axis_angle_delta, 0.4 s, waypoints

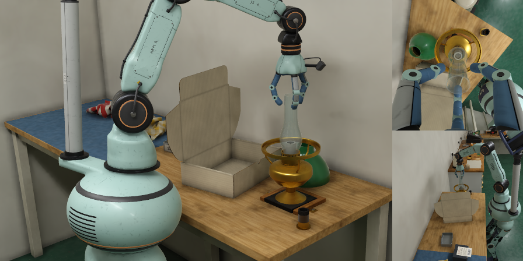R 369 -298 1119, 0 0 -100, -97 24 0, 55, tips 0 -35 147, 31 18 147, -30 18 146. Base. Camera -1085 -1191 1592, 71 63 -31, 65 -76 -5

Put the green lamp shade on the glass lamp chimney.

position: 0.5 0.2 3.1; rotation: -0.02 -0.04 1.00 0.3; gripper: 5.5; thumb: 0.0 0.0 0.0; index: 0.0 0.0 0.0; middle: 0.0 0.0 0.0
base: 0.0 0.0 0.0
